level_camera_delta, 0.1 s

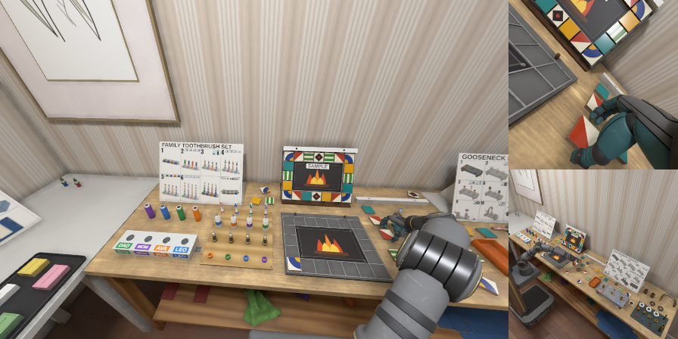R 543 596 431, 0 100 1, 6 -1 100, 53, tips 13 6 105, 18 72 106, 3 72 105. Base. Camera 616, 0 55 83, 100 0 0

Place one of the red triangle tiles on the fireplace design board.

R500506500500500500490t500505500i500492500m500495500 B500500500
